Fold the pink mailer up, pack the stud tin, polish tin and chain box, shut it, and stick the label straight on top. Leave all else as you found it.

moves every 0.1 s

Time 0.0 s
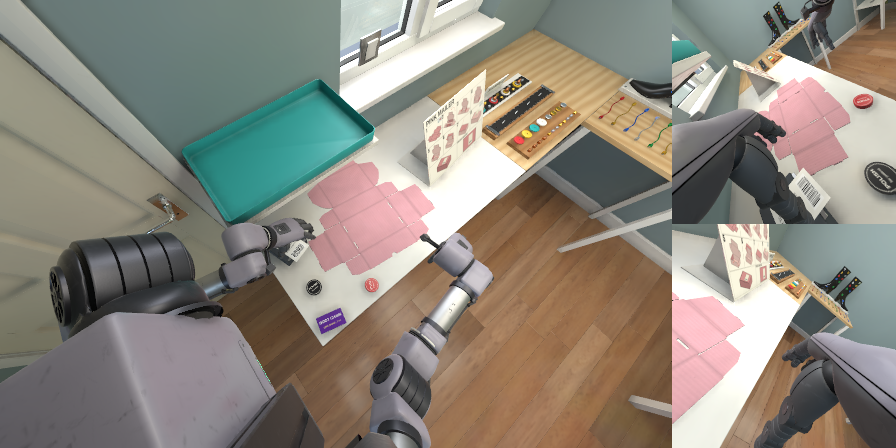C566 R592690308500600500580500560096t515488623i526605624m505606625r484606622l460602603e530635222 L470674310500600500420500440096t515512623i526395624m505394625r484394622l460398603e383626250 E552567

hold
B501498502
B504492506
B508483512
B511474519
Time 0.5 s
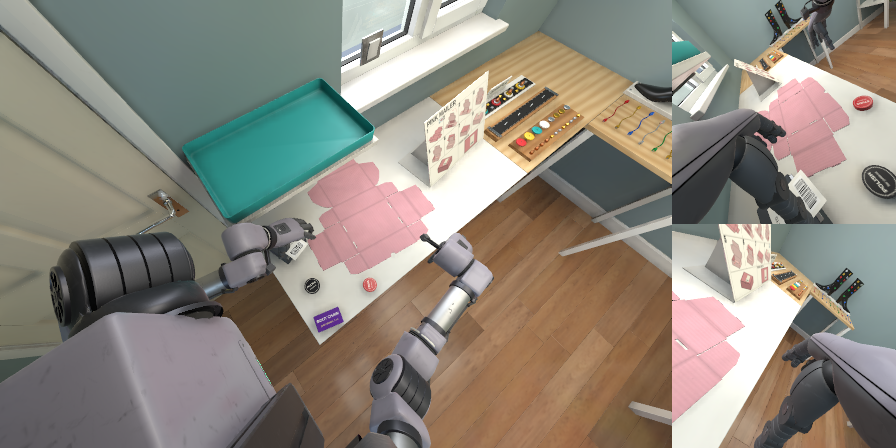C567 R592692305500600500577500564096t515488623i526605624m505606625r484606622l460602603e533636217 L470675301500600500423500436096t515512623i526395624m505394625r484394622l460398603e385627239 E552567

B515467525
B519460530
B522454534
B524449538
B527444543
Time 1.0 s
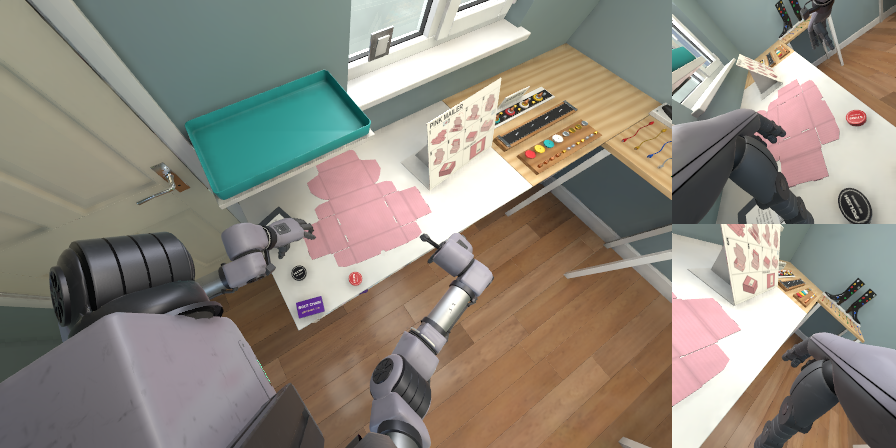C567 R590691305500600500579500561096t515488623i526605624m505606625r484606622l460602603e531636219 L468675305500600500421500439096t515512623i526395624m505394625r484394622l460398603e382627244 E552567

B528441545
B529439546
B530439546
B530439546
B529440546
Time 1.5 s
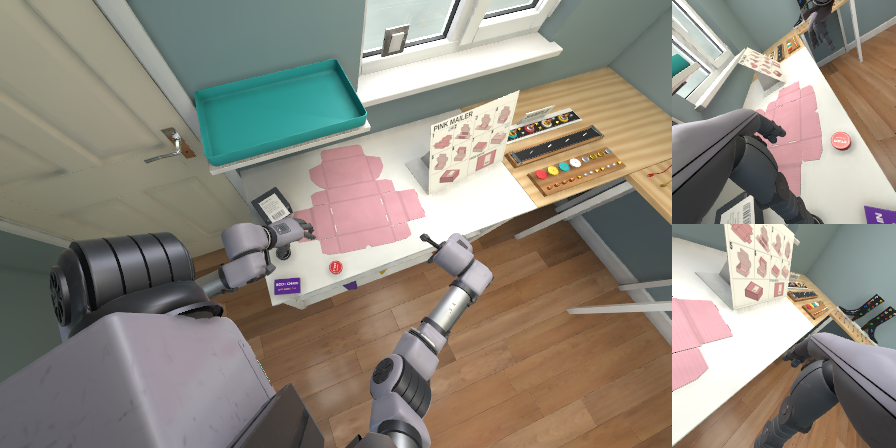C567 R595693308500600500577500564096t515488623i526605624m505606625r484606622l460602603e534637220 L472676304500600500423500436096t515512623i526395624m505394625r484394622l460398603e385628244 E552567

B528443544
B526446541
B523450537
B521455534
B518462529
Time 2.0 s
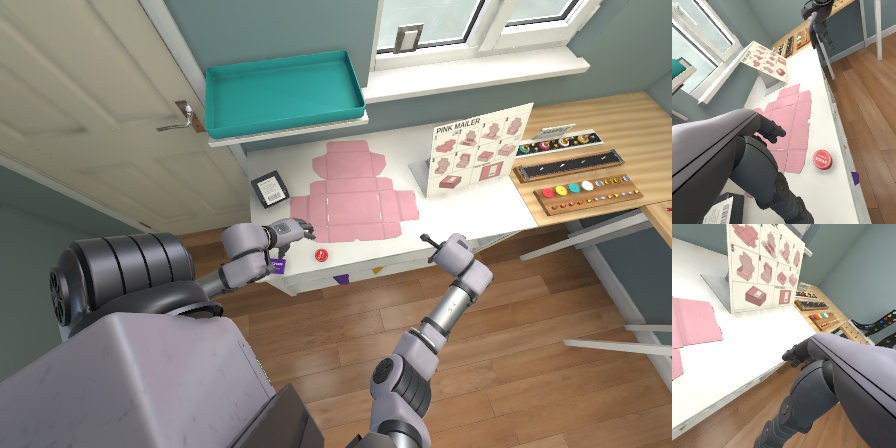C568 R594687307500600500578500562096t515488623i526605624m505606625r484606622l460602603e532632221 L471671305500600500422500438096t515512623i526395624m505394625r484394622l460398603e384623246 E552567

B515469524
B510477517
B506485511
B503493505
hold
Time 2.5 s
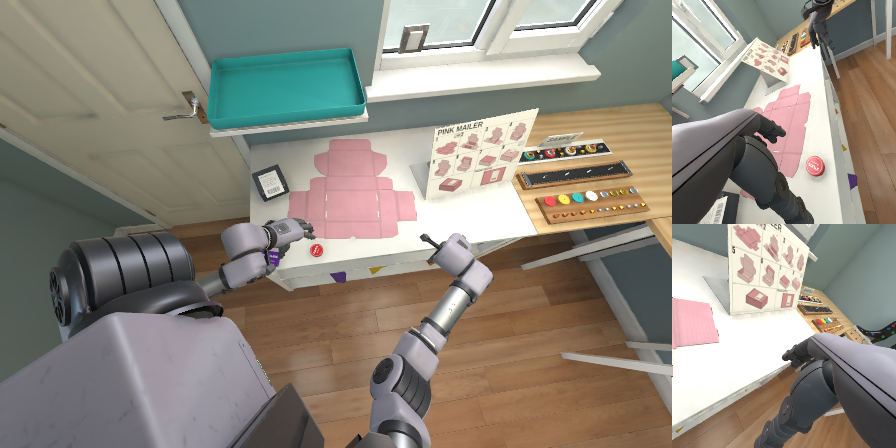C567 R592690307500600500579500561096t515488623i526605624m505606625r484606622l460602603e531634221 L470674307500600500421500439096t515512623i526395624m505394625r484394622l460398603e383626246 E552567

hold
hold
hold
hold
hold
R509502492500502497500t500502501i500498501m500497500r500497500l500498501 L503497505502499498500t500498501i500502501m500503500r500503500l500502501
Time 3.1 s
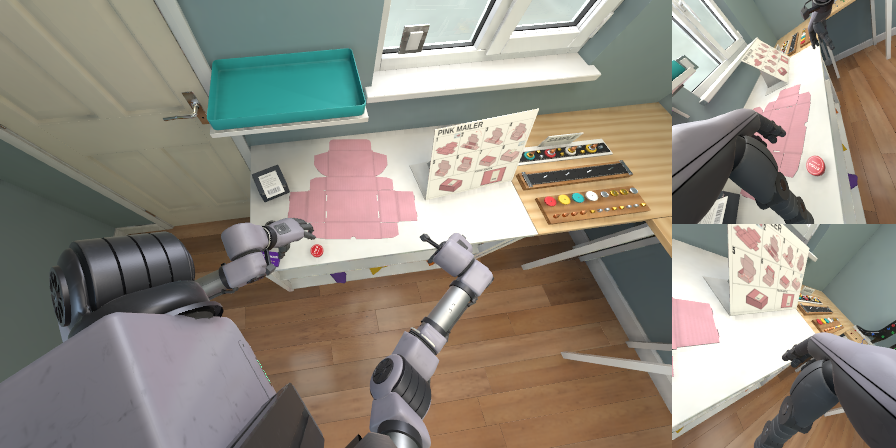C567 R592690307500600500579500561096t515488623i526605624m505606625r484606622l460602603e531634221 L469674307500600500421500439096t515512623i526395624m505394625r484394622l460398603e383626246 E552567

R520504483501504494500t500506501i499494501m500494500r501494500l501496502 L505494510504498497500t500494501i499506501m500506500r501506500l501504502
R530505475501506491500t500509501i499491501m500491500r501491500l501494503 L507492512505497496500t500491501i499509501m500509500r501509500l501506503
R536504468501507488500t500510501i499490500m500490500r501490500l501494503 L509490513506497495500t500490501i499510500m500510500r501510500l501506503
R537502465502506487500t500510500i499490500m500489500r501490500l501494503 L510488515507497493500t500490500i499510500m500511500r501511500l501506503
R537501462502506486500t500511500i499490500m500489500r501490500l502493503 L511486517507497492500t500489500i499510500m500511500r501511500l502507503
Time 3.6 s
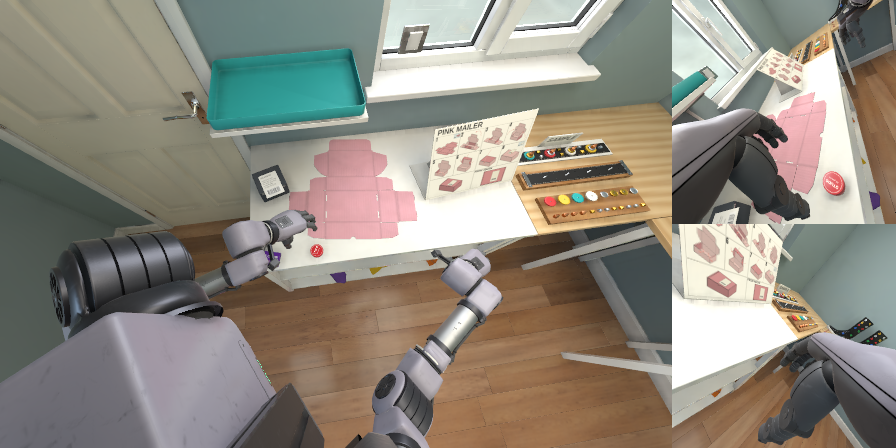C567 R609692293518598501584484552078t515500625i525592626m505594625r485593622l462594607e533640211 L474669314509599510425513436078t515500625i525408626m505406625r485407622l462406607e384627249 E552567

R536498461501505485500t500502500i500499500m500499500r501494500l501493502 L512484517507497492500t500497500i500501500m500501500r501506500l501507502
R535495461501504484500t500514500i499492500m500496500r501494500l502492501 L513482517508497492500t500485500i499508500m500504500r500505500l502508501
R533493459501504484500t500502500i500499500r500499500l500499500 L513482515508498492500t500498500i500501500r500501500l500501500
R530491459501503484500t500503500i500496500m500495500r500498500l500499500 L512482514508498491500t500498500i500504500m500505500r500502500l500501500
R529486459501501483500t500506500i500496500m500497500r500499500l500499500 L512482514508499491500t500493499i500504500m500504500l500501500
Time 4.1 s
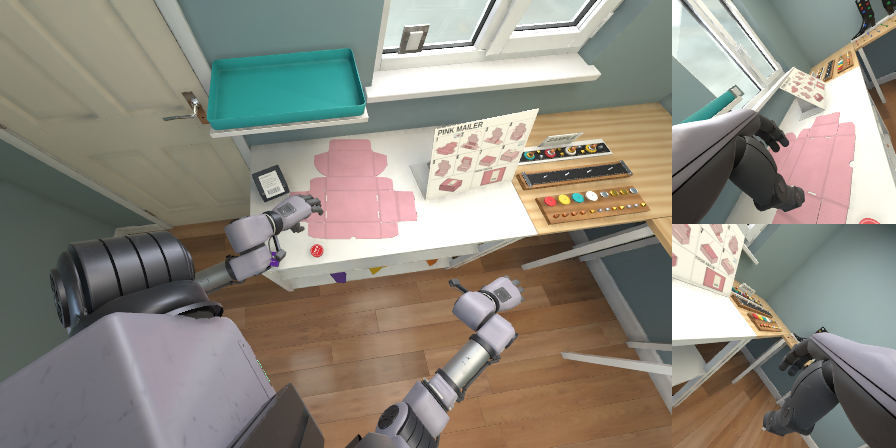C567 R628688271546589501579459545061t515510625i524585626m505586625r486586622l464587609e534645196 L481659324523594524431534436061t515490625i524415626m505414625r486414622l464413609e384628254 E552567

R526484460501500482500t501519498i499490499m500495499 L513482511507500491500t500501500i500501500m500502500
R524485462502503484500t500500499i500500499m500499500 L514480510507500491500
R523486463503506486500t500492500i500504500 L514479508507501491500
R523485464505508486500 L514479507507502491500
R522483466507509486500 L513480506507502491500
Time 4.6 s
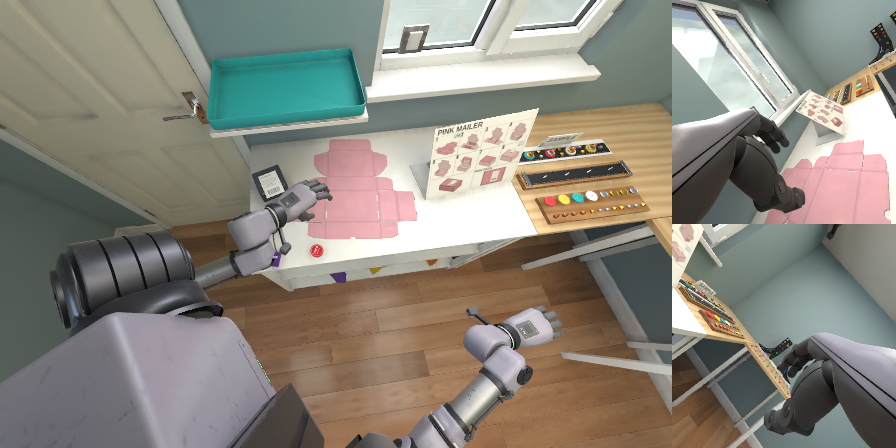C567 R642679250570572501566435537058t515511624i524584625m505584625r486585622l464585609e534648182 L489648329539585535438553442060t515490625i524416626m505416625r486415622l464415609e385629259 E552567

R520480468508508486500 L514479505507503491500
R518476469509506486500 L515479502507504491500
R516473472509504485500 L514480500506504492500
R514470474509502485500 L514480498506505492500
R510468477509500485500 L514480498506506492500e502502509
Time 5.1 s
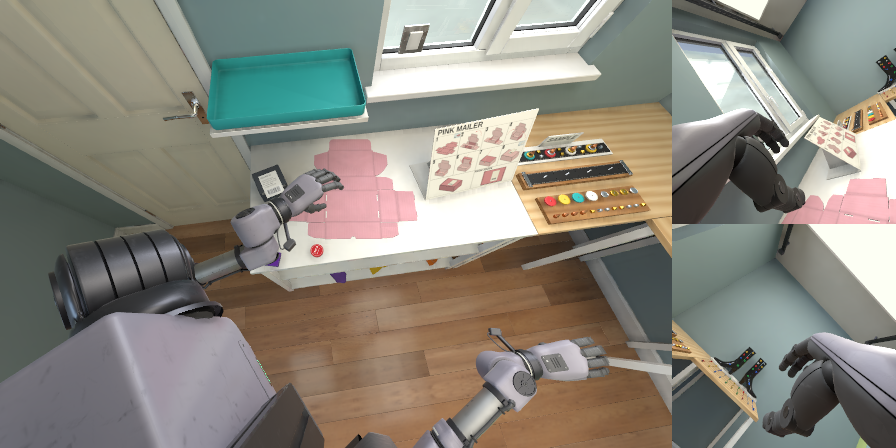C567 R652666235585553504551416521060t515509625i524584626m505584625r486585622l464585609e534648175 L497637331553574541443567452060t515491625i524416626m505416625r486415622l464415609e387631263 E552567

R507465480508498484500 L514481497506506492500e502501511
R504463483508495484500 L514482494505507492500e503502508
R502462486507493485500 L514483491505508493500e503502508
R498462490507491486500 L514485490505508494500e502501511
R494463494506490487500 L513486490504509495500e502501511
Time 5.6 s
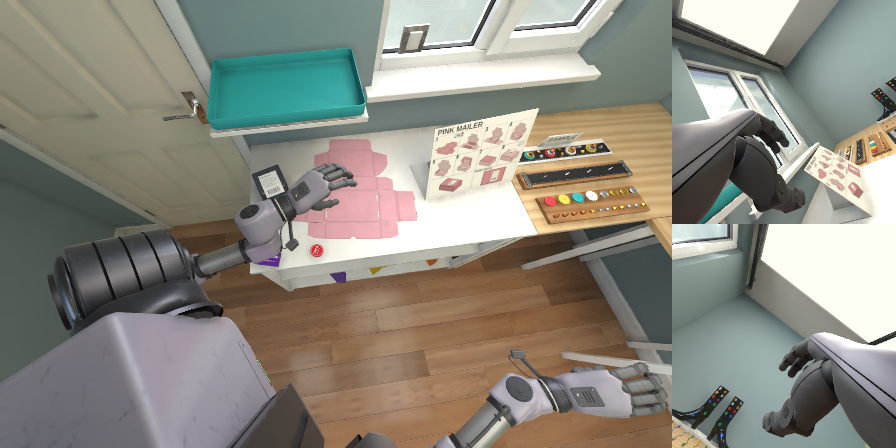C567 R655643225595523521521403510060t515509625i524584626m505584625r486585622l464585609e534648169 L506626327569560540449580469060t515491625i524416626m505416625r486415622l464415609e388632268 E552567

R490464497505488488500 L513486488504510495500e503502509
R487464500504486489500 L513488486504510495500
R485466503502485491500 L512491485504510497500
R482468506501484492500 L512492484504511498500
R479473509500483493500 L511494484503511498500
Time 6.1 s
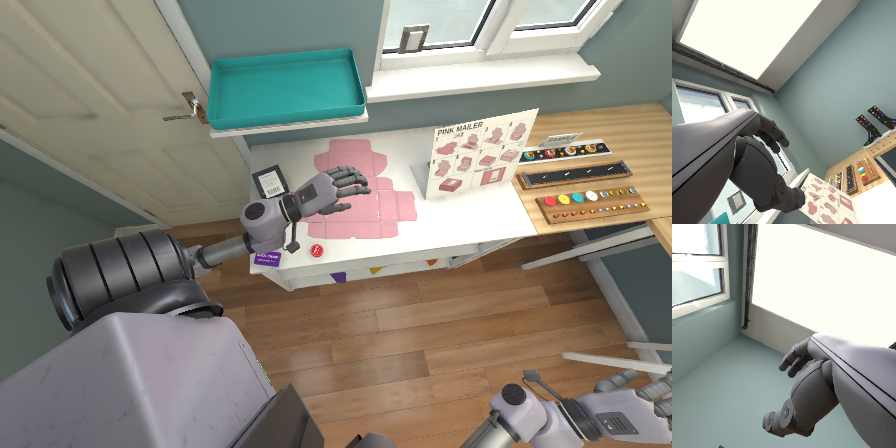C567 R647624227589504546501400507060t515509625i524584626m505584625r486585622l464585609e534647163 L513619319580552530450585485060t515491625i524416626m505416625r486415622l464415609e389632274 E552567

R477475511499482494500 L510496484502511499500
R475479513497482496500 L509498483503511500500
R473483515495482498500 L508500483503511501500
R472488515494482500500 L507503483502511502500
R472491515493483502500 L506505483502511503500
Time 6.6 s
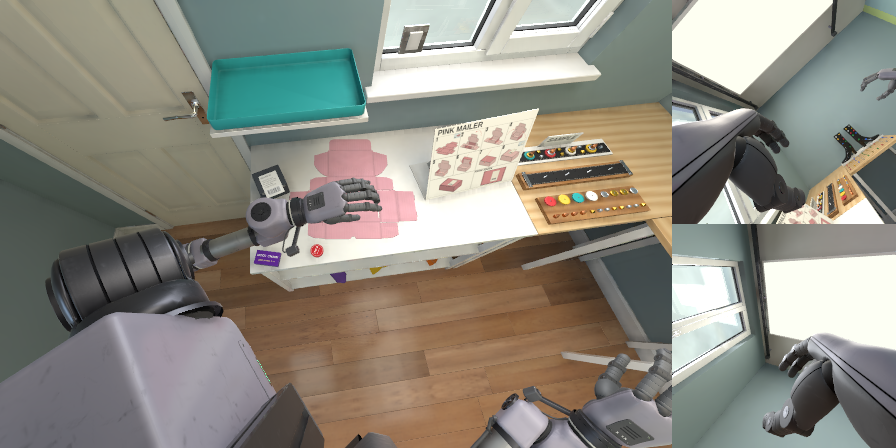C567 R632613235569504572492401513060t515509625i524584626m505584625r486585622l464585609e534647158 L518619309584552516448585500060t515491625i524416626m505416625r486415622l464415609e391633278 E552567

R472496516492484504500 L505506484502511504500
R471501516491485505500 L505507484501511505500
R472505516490486506500 L504509486501510506500
R473508515489487507500 L502512487501509507500
R475512513488489508500 L501514488501509508500
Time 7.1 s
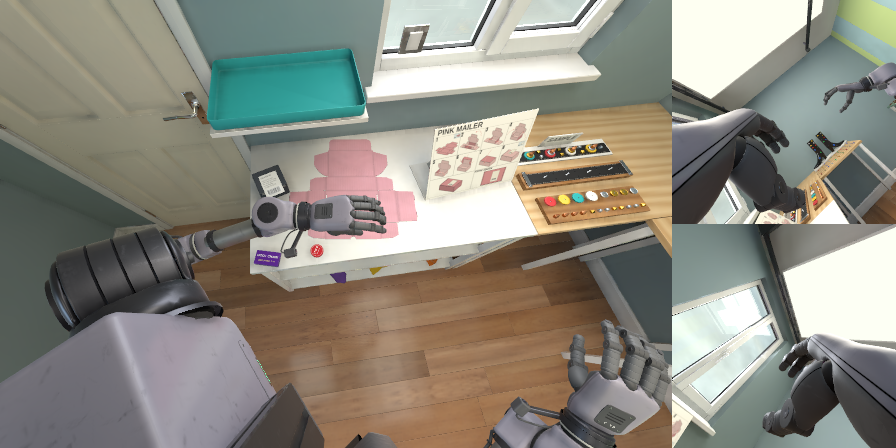C567 R616615245547525585497405530060t515509625i524584626m505584625r486585622l464585609e534645152 L520624300580560502441579513060t515491625i524416626m505416625r486415622l464415609e393632284 E552567

R476515512487492509500 L500514490501508508500
R477518511487494510500 L499515491501508508500
R479521508487495511500 L498516492501507509500
R483523506487497511500 L498517494501506510500
R485524505487499511500 L497518495501505510500
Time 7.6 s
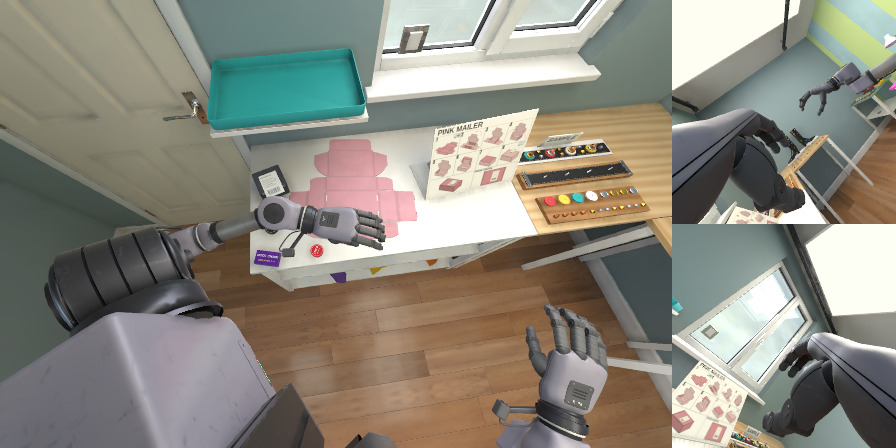C567 R604626250531552579510415552060t515509625i524584626m505584625r486585622l464585609e534643146 L519633295569572493431568524060t515491625i524416626m505416625r486415622l464415609e394632289 E552567

R487526503488502511500 L496518496501505511500
R488526500488502510500 L495518498501504511500
R482524496487498507500 L494518500501503511500
R475520491486493504500 L494518500501503511500
R470519487486489502500 L493518502501502511500
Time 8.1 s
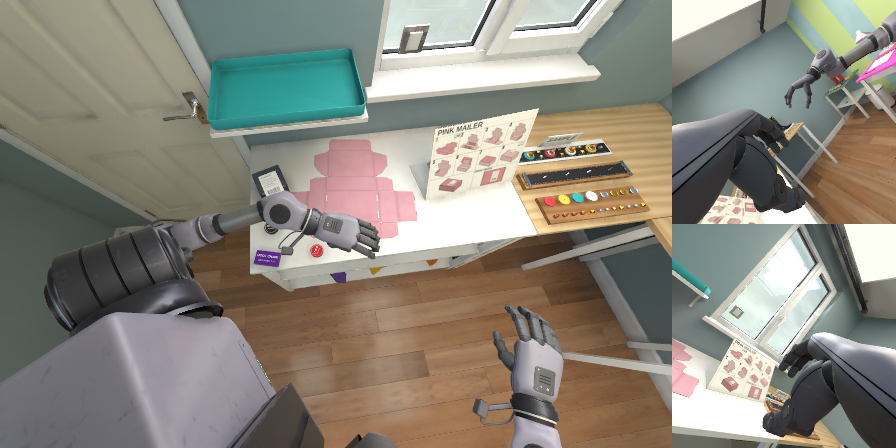C567 R593641249521574564520432571060t515509625i524584626m505584625r486585622l464585609e534640139 L515644293552585490420552530060t515491625i524416626m505416625r486415622l464415609e396631294 E552567

R469519486486488502500 L493517504501501511500
R469519484485489503500 L492517505501501512500
R470519482484490503500 L492517505501500512500
R471519479484490502500 L492517506501499511500
R472519477484490502500 L491516508501499511500
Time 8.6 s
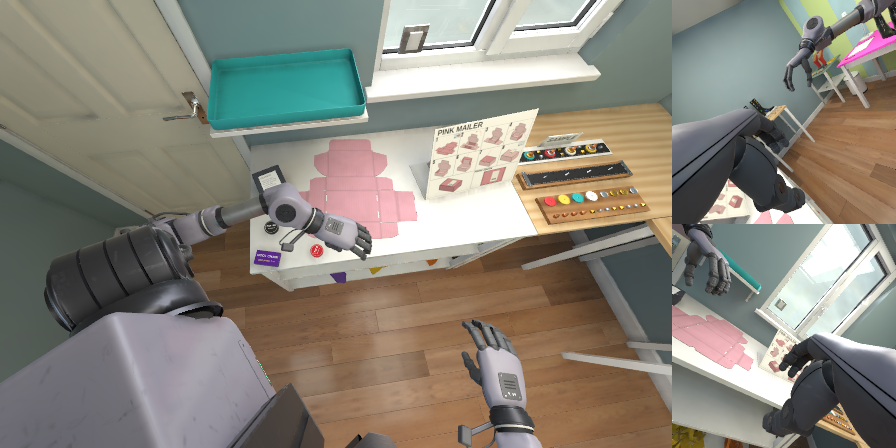C567 R576652238507590543506456590060t515509625i524584626m505584625r486585622l464585609e535634129 L510654296533594492411534531060t515491625i524416626m505416625r486415622l464415609e397630297 E552567

R474518476484492503500 L491514508502499510500
R477516476484493503500 L493511507502498509500
R480514477486494502500 L493509506501498508500
R486510482490496501500 L494507505501499506500
R492505490494498501500 L496505503
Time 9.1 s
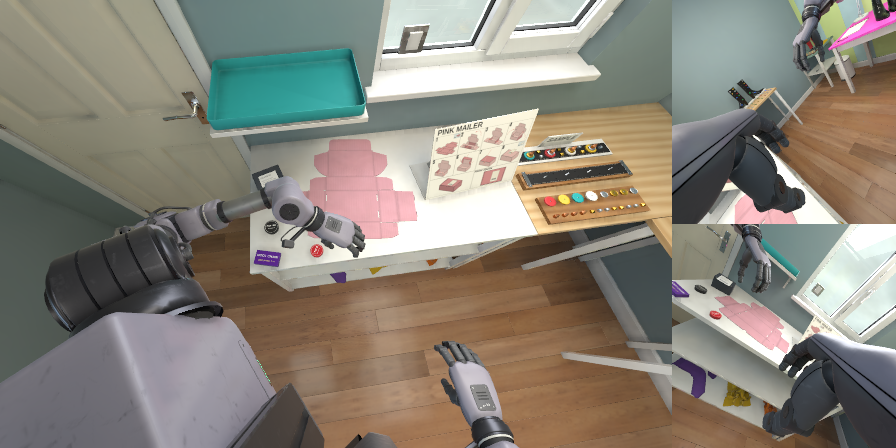C567 R564660225500598519496481598060t515509625i524584626m505584625r486585622l464585609e536628121 L506660300518598495406518530060t515491625i524416626m505416625r486415622l464415609e398628300 E552567

L499502501500500501500
hold
hold
hold
R500505500e500506501 L500505500e500506500
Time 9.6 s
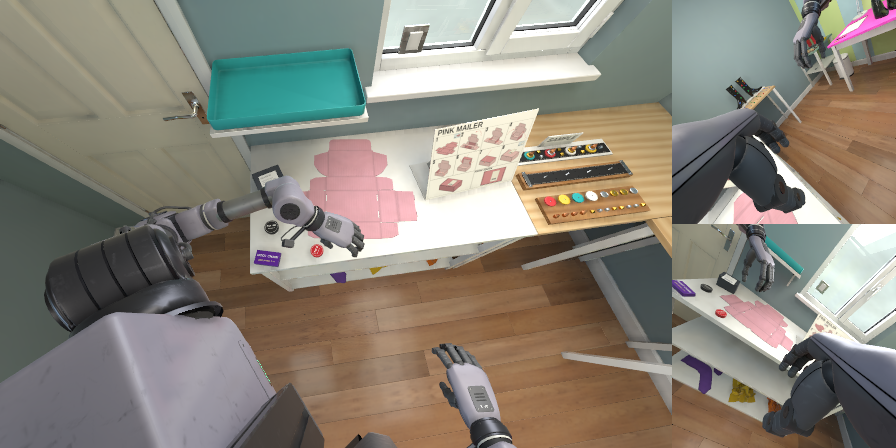C567 R564661225499599517496483598060t515509625i524584626m505584625r486585622l464585609e536628121 L505661300517598495406518530060t515491625i524416626m505416625r486415622l464415609e398629300 E552567

R500513500e500514500 L500513500e500513500
R500518500e501519500 L500518500e500519501
R500517500e501518500 L500517500e500518501
R500512500e501513500 L500512500e500513501
hold
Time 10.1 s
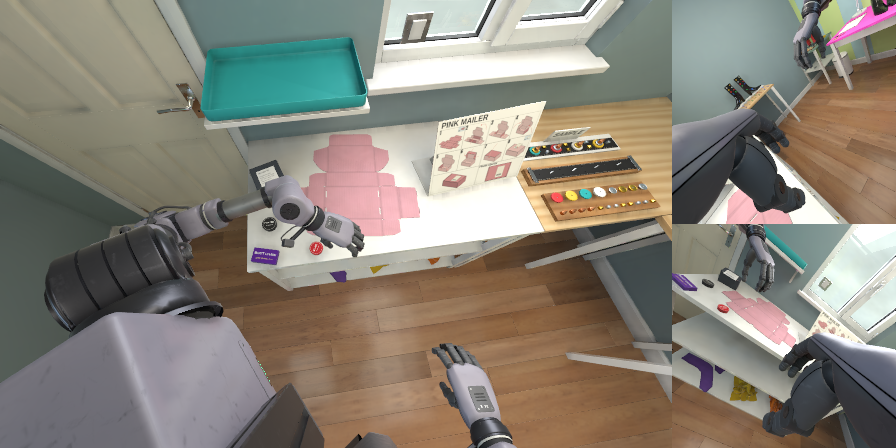C568 R562663221499599517496483598060t515509625i524584626m505584625r486585622l464585609e534630118 L504663297517598495406518530060t515491625i524416626m505416625r486415622l464415609e396631298 E552567

hold
hold
hold
hold
B502499503
B506497511
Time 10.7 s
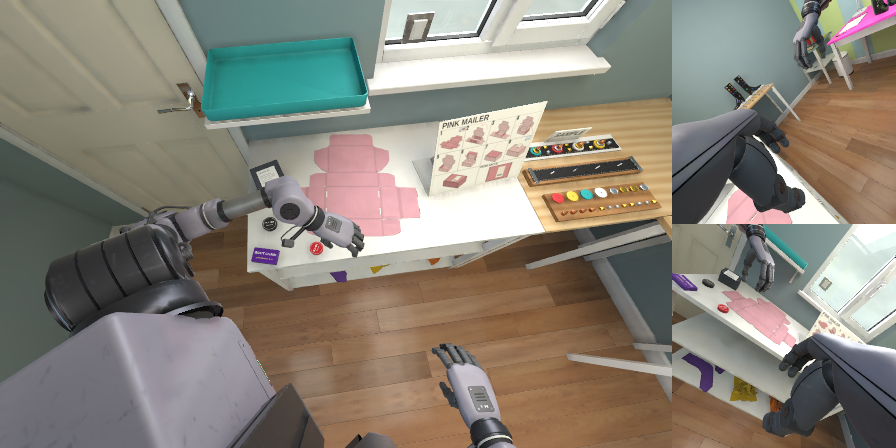C568 R562663222499599517496483598060t515509625i524584626m505584625r486585622l464585609e534630118 L504663297517598495406517530060t515491625i524416626m505416625r486415622l464415609e397631298 E552567

B512493521
B518490531
B524487539
R501500501 B529485547
B533483554
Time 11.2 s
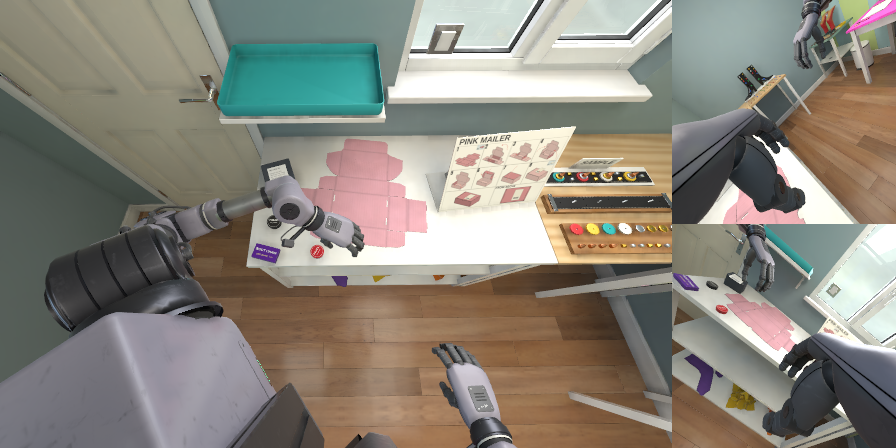C567 R565660227499599517493483598060t515509625i524584626m505584625r486585622l464585609e538627121 L504660301517598495405518526060t515491625i524416626m505416625r486415622l464415609e397628299 E552567

B537481562
B541479568
B544478572
B546477576
B548476579
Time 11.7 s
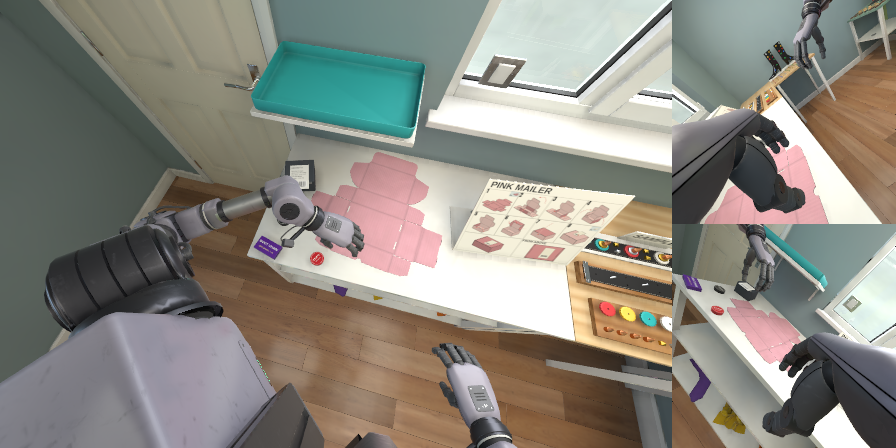C567 R567662227499599517492483598060t515509625i524584626m505584625r486585622l464585609e538630120 L505662300517598495405518526060t515491625i524416626m505416625r486415622l464415609e398630298 E552567

B549476580
B550476581
B549476581
B547477578
B545478575
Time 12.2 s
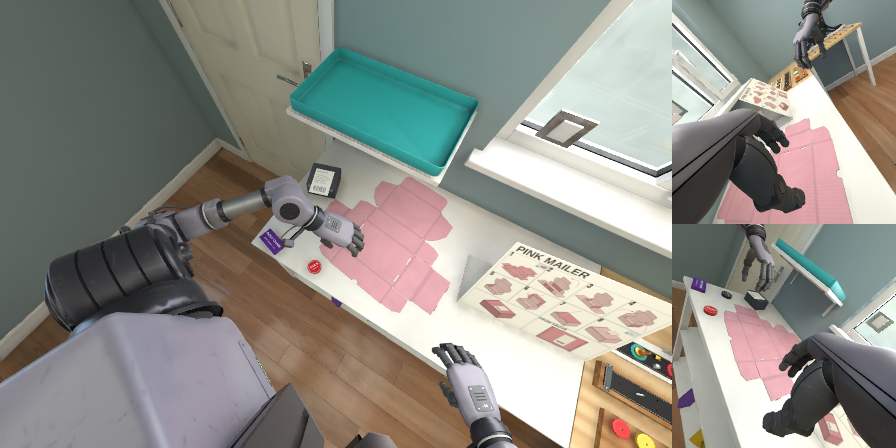C567 R564663228499599517492483598060t515509625i524584626m505584625r486585622l464585609e535630121 L503663301517598495405518526060t515491625i524416626m505416625r486415622l464415609e395631299 E552567

B542479570
B539480564
B536482560
B532484553
B527486545
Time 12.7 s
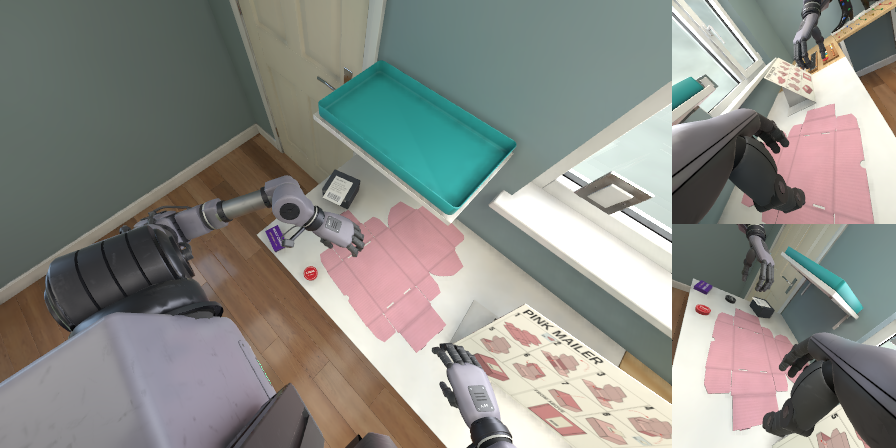C567 R567663225499599517494483598060t515509625i524584626m505584625r486585622l464585609e539631119 L507663299517598495405518527060t515491625i524416626m505416625r486415622l464415609e399631298 E552567

B522488537
B516491527
B510494518
B505497508
hold
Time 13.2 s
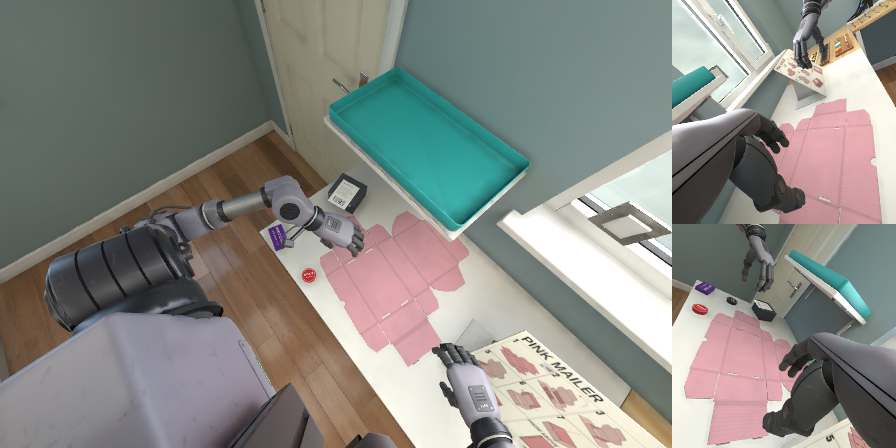C568 R563664222499599517496483598060t515509625i524584626m505584625r486585622l464585609e536632119 L505664298517598495406518530060t515491625i524416626m505416625r486415622l464415609e397632298 E552567

L500500500
hold
hold
hold
E489500
E463501
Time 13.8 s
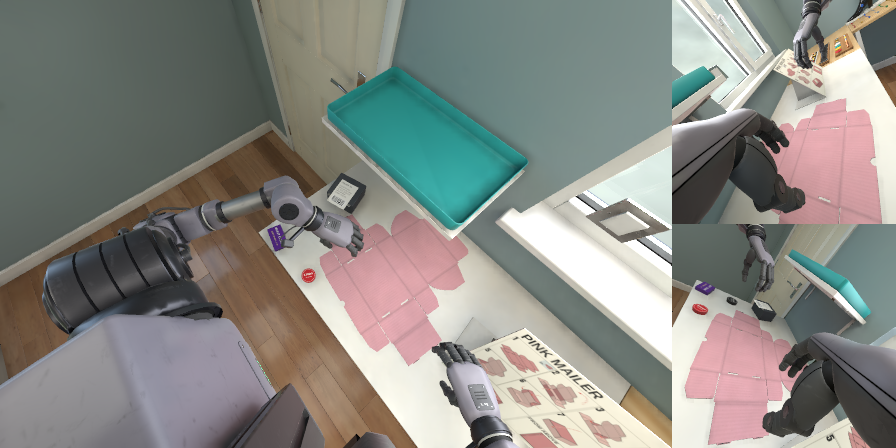C568 R563664223499599517495483598060t515509625i524584626m505584625r486585622l464585609e537632119 L504664298517598495406518529060t515491625i524416626m505416625r486415622l464415609e397632297 E551567

E429503
E399504
E381505
E379504
E392504
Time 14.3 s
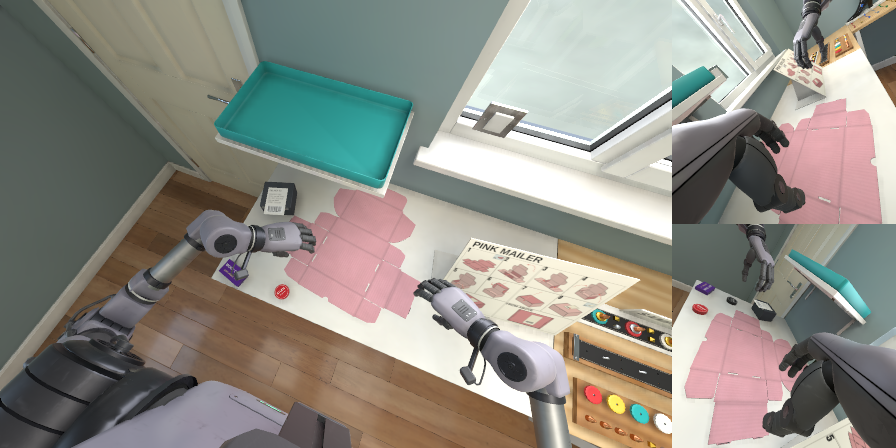C569 R564661256491599515447483583060t515509625i524584626m505584625r486585622l464585609e592629153 L476661293517598504404518479060t515491625i524416626m505416625r486415622l464415609e383629240 E519568

E422503
hold
hold
hold
hold
hold
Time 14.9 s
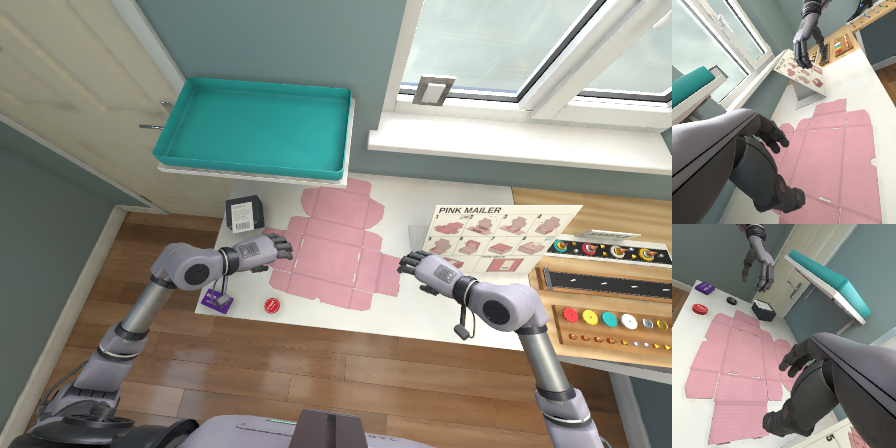C569 R553662274487599511427483566060t515509625i524584626m505584625r486585622l464585609e608630182 L458662285515598508413518453060t515491625i524416626m505416625r486415622l464415609e383631208 E507569

hold
hold
L497508493500503501500t500504500i500496500m500496500r500497500l499496500
L493518484499506503500t500507500i501493500m500492500r499493500
L489527476498509504500t500507500i501493500r499493500l499496500
L487533472498511505500l499497499
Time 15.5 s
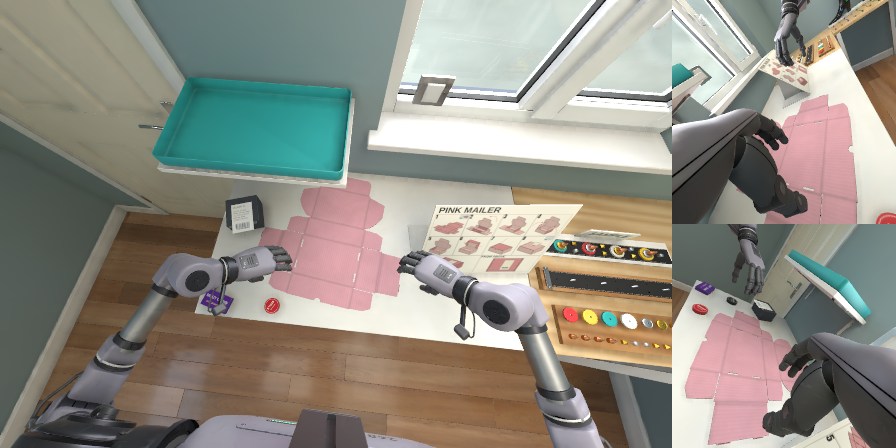C569 R553662274487599511426483566060t515509625i524584626m505584625r486585622l464585609e608630182 L455669279512599506409514460072t515496625i524410626m505409625r485409622l463411609e382629203 E507569

L487535469498511505500
L487536468499512505500
L486536469499512506500
L486535470498512506500
L489528475498509505500
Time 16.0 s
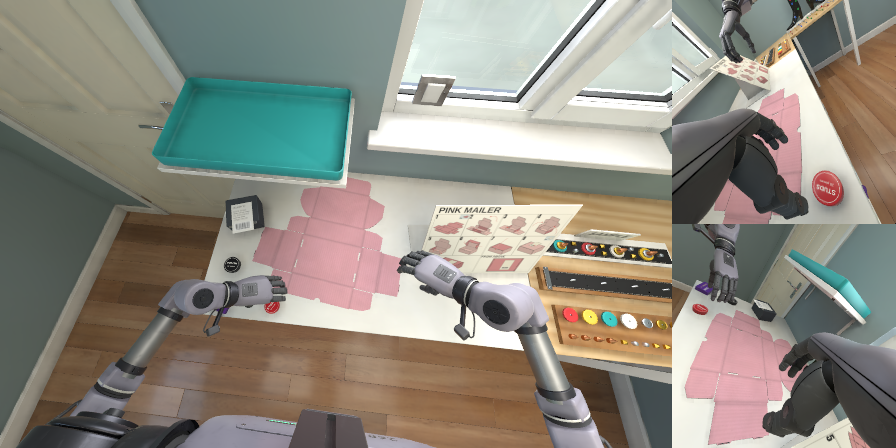C569 R553662274487599511426483566060t515509625i524584626m505584625r486585622l464585609e608630182 L447690260502600501401503483075t515498625i525408626m505408625r485408622l463410609e384628192 E507569

L492521481499507503500
L496511490499504502500
L499503497
hold
hold
